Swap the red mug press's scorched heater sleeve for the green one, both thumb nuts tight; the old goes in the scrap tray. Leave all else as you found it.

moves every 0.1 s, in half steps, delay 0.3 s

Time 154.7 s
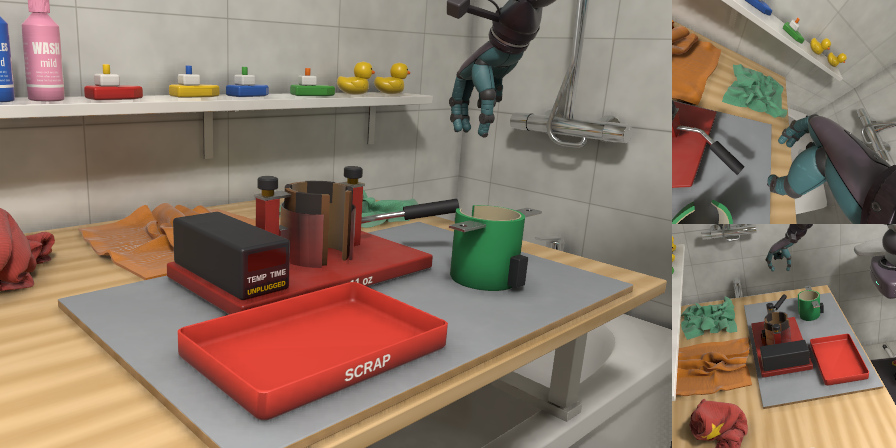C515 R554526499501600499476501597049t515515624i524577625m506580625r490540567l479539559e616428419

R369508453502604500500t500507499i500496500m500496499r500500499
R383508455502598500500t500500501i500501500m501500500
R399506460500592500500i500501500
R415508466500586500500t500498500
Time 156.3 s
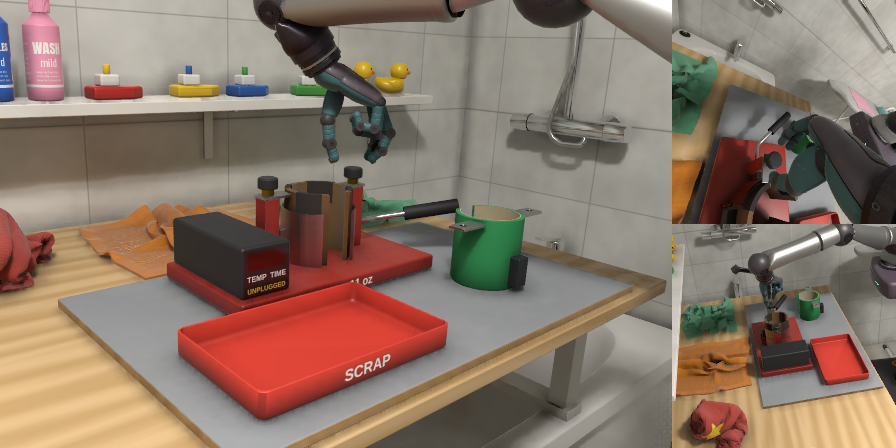C515 R508536484500600500596500529042t515518625i524575625m506575625r490540566l479539559e561479432

hold
R504498500
hold
R506496500
hold
hold
R506498498
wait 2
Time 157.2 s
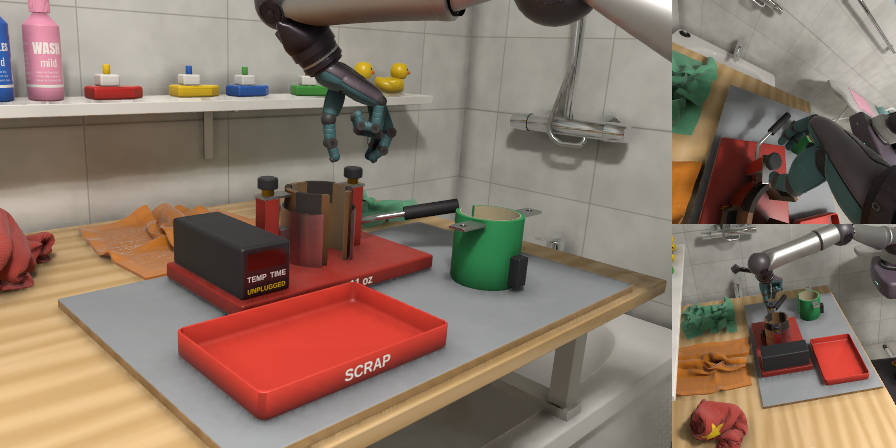C515 R509536484500600500596500529042t515518625i524575625m506575625r490540566l479539559e561479432

hold
R502502500
R502508500t500507500i500495500m500495500
R502520500t500512500i500489500m500489500
R502530498t500508500i500492501m500492501
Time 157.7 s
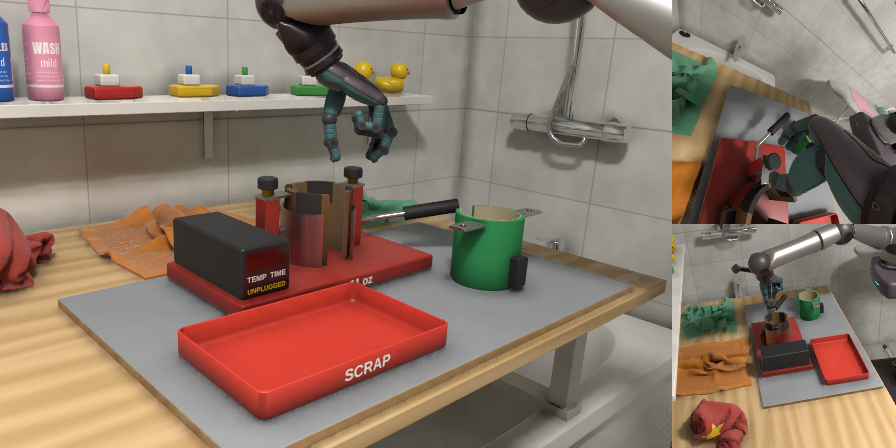C515 R509536484500600500596500529042t515518625i524575625m506575625r490540566l479539559e561478432

R502528498t500505499i500498500m500498500
R502522498t500503500i500497500m500497500
Rt500506499i500496499m500497499
R504506500500494500500t501509498i499494499m500495499r500501498l500501498
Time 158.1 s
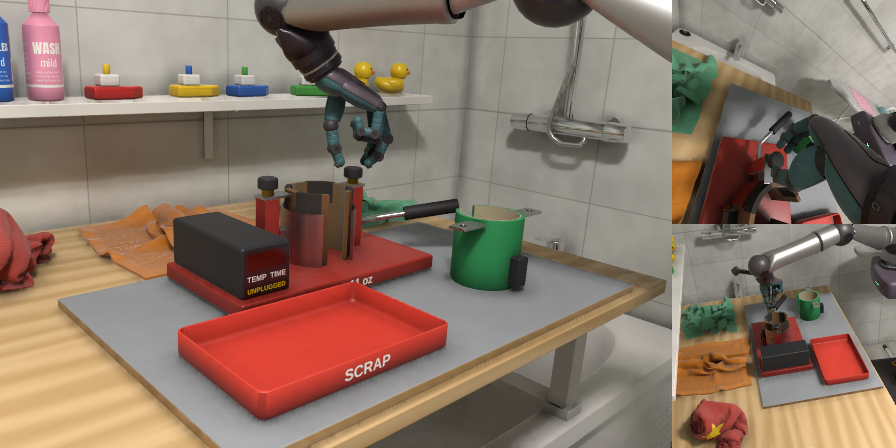C515 R509539484500600500596500529025t515527625i524567626m506567625r490540566l479539559e561479432

R504502500500470500500t501511497i499494498m500494498r500500497l500500497
R504502500500442500500t501512497i499493498r500500497e523428467
R504500500500410502500t501513496m500494498r500500497l501500498
R504500498500388502500t501514496r500500497l501501498
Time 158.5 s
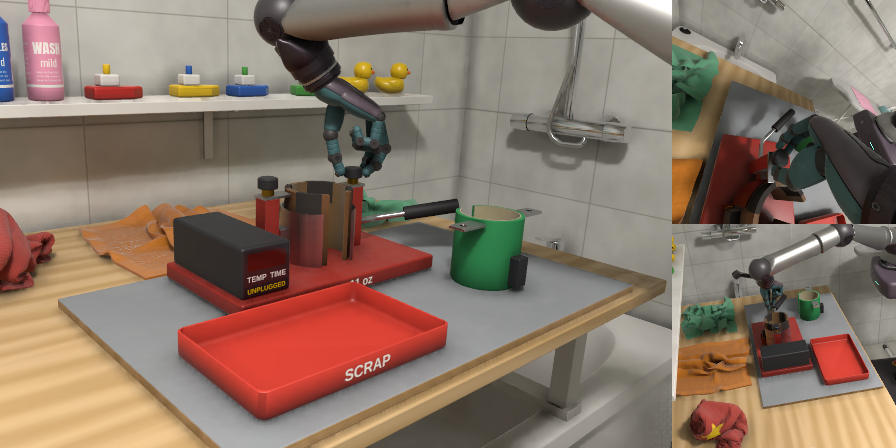C515 R509542484500600500596500530023t515528625i524566626m506566625r490540565l479539559e560480432

R504500498500372500500t501515496i499493498m500493498r500500497l501501498
R504500498500368500500t501516496i499492498r500500497l500500498
R504500500500366500500t501517495m500493498l500500498
R504500498500366500500
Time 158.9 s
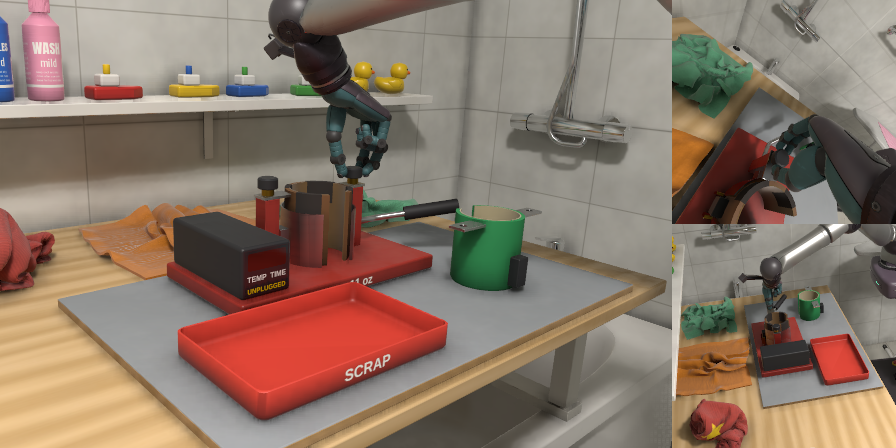C515 R509542484500600500569500573022t515528624i524565625m506565625r490540561l479540555e569460423

R504500498500366502500t501518495r500501498l500501498e593432528
R504500498500366502500
R504500498500372502500
R504502498500380502500r500501499l500501499
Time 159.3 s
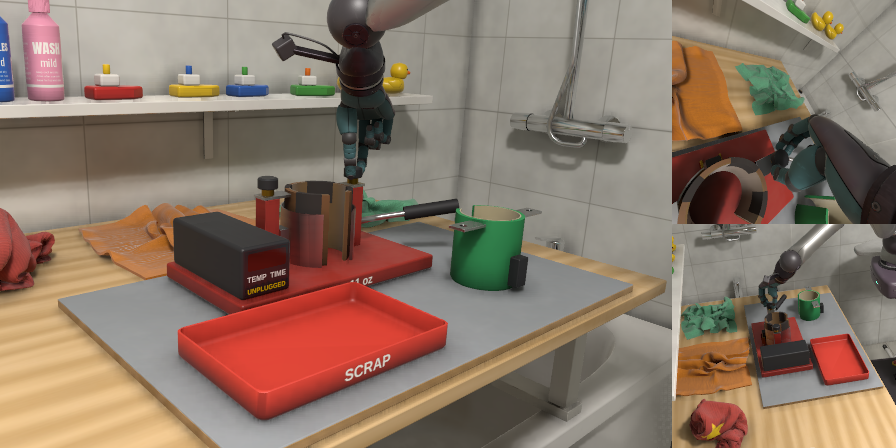C515 R509542484501600499499501600022t515528624i524564625m506565625r490540559l479540553e583445423

R504502500500388502500
R504502500500394502500e604534652
R504502500500394502500i499491498m500492497r499501499
R504502500498390502500
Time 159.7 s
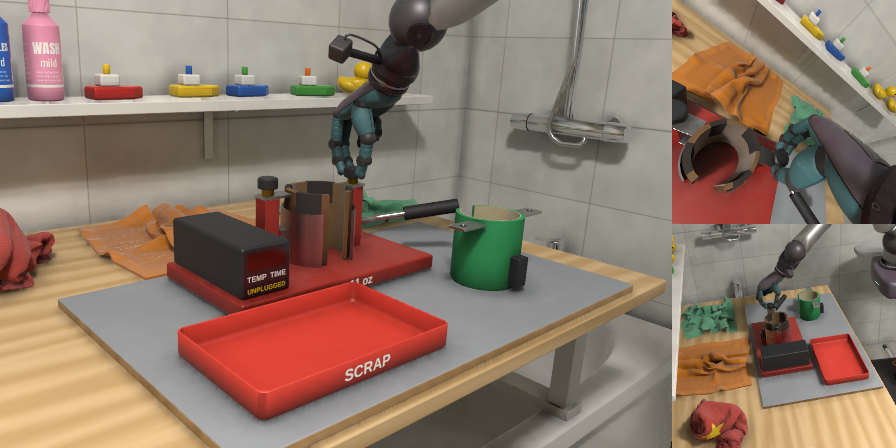C515 R509542484501600500433501574021t515529624i524565625m506565625r490541557l478541551e598441437

R502500502496386502500
R502498504496378502500
R502498504496372502500
R502498504494368502500
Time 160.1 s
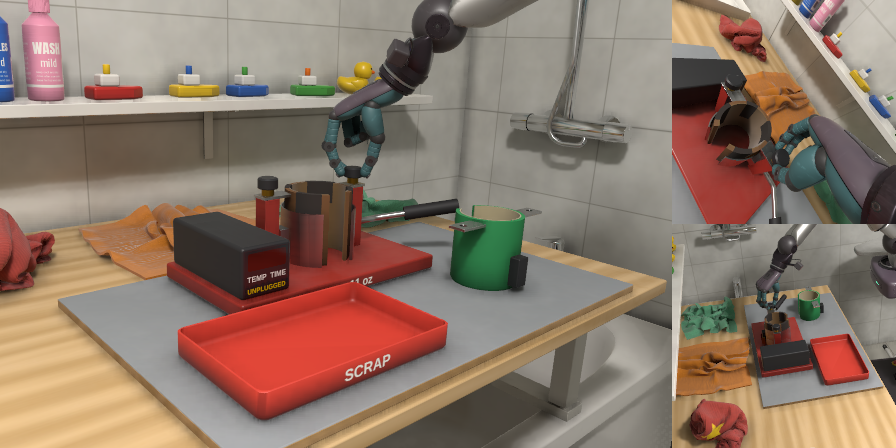C515 R509542484502600502404501529021t514529624i524564625m506565625r490542556l478542551e611448457

R502498504494366502500
R502498502494366502500
R502500502496366500500
R502500500496378500500
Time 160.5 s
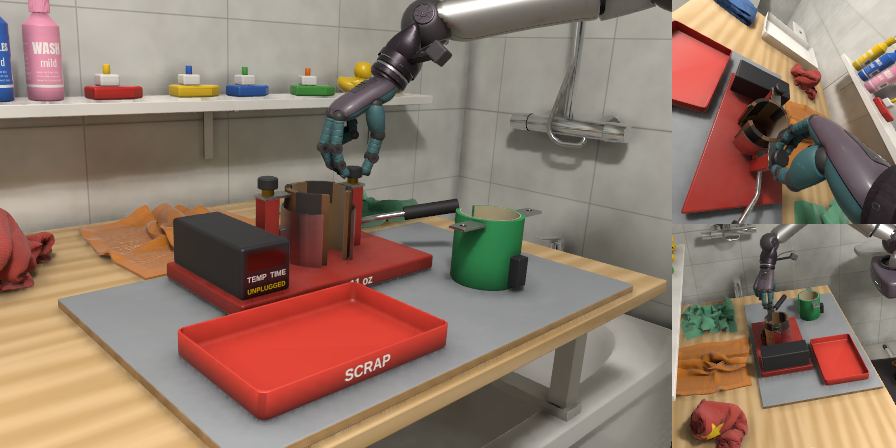C515 R509542484501600502413502451021t516528624i524564626m506564625r490542556l478542551e614479480

R502500500496394498500t499514496i498493498m500495498r500501499
R504500500496428498500t499506498i499497499m500498499
R504500498498464498500t499499500i500500499m500501500r500499500
R504500498498508498500t499497500i500502500m500503500r500499500
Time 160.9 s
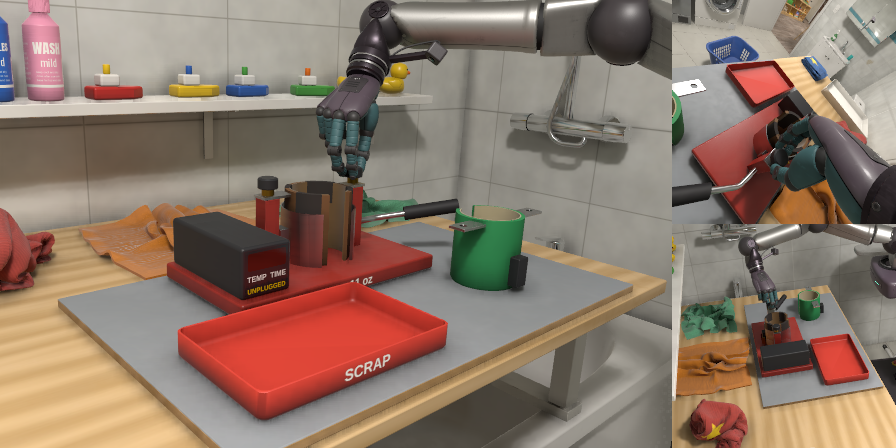C515 R509542484500600502460501408021t517528624i525565626m506564625r490542556l478542551e598489477

R506500500498546498500t499495500i500504500m500505500e565490536
R506498500498584500500t498493500i499508500m500507500r500499502l500499503
R506496500500610500500t498495500i499506500m500504501r500499506
R506494498500626500500t498498500i499503500r500500505l501498506
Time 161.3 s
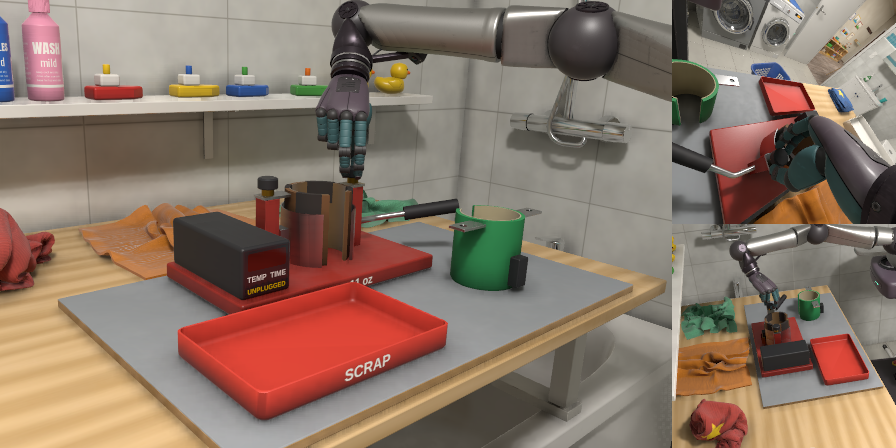C515 R508542484500600500485500401026t518526625i525567626m506567625r490542556l478542551e589493473

R506496498498632502500m500501500r500500503e628412515
R506498498498636502500i500499500r500500502l500500503
R506500498498636504500r500500502l500500502
R506502498498634502500r500500502
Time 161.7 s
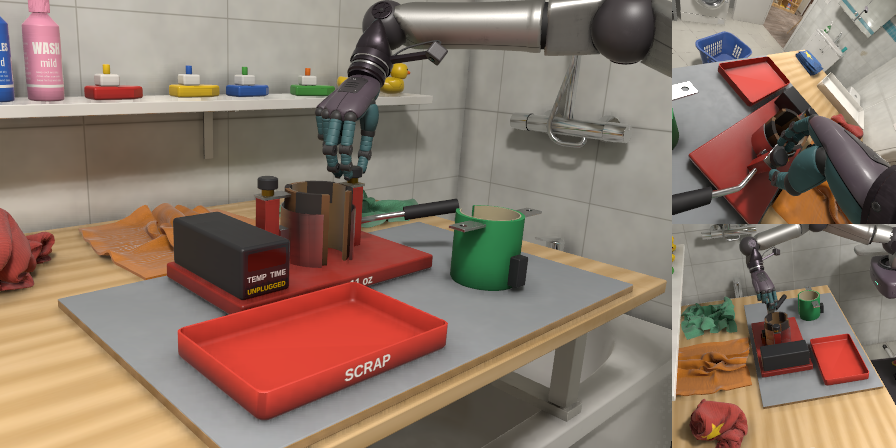C515 R509542484501600501432502427037t516521624i524573626m506572626r490541561l478540556e611482480

R504502498498628502500r500500502l501499502
R504500500500622502500r500500502
R504496502502616502500r500500502e408380330
R502492504502614504500
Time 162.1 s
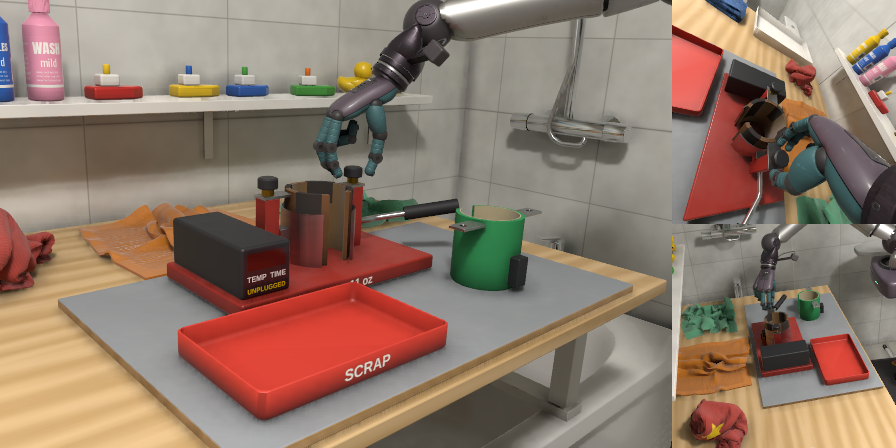C515 R509542484502600501401502485037t515521624i524572626m506573625r490541563l478540558e618465474

R502488506502612504500
R500486506502614504500
R500486506504620502500
R500488504504626500500e406524408
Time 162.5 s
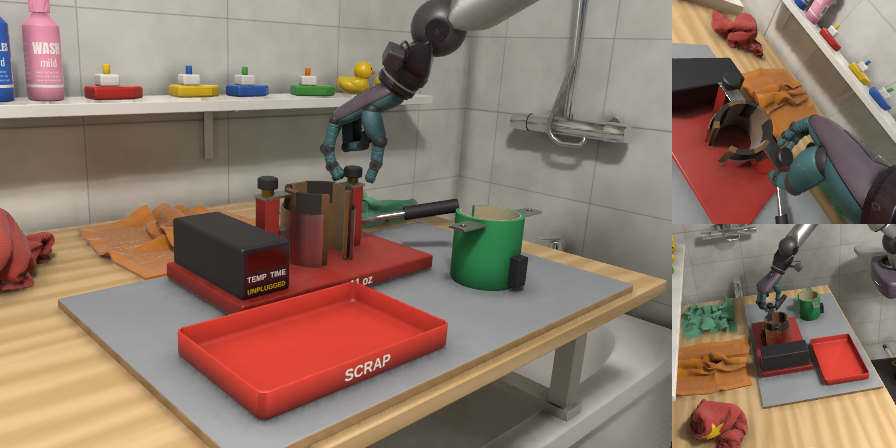C515 R509543483502600499417502556037t515521624i524572626m506573625r490541565l479539559e601442442

R500492502504632500500e406544436
R500494502504634500500e407562462
R500496500504636498500
R500496498502636498500
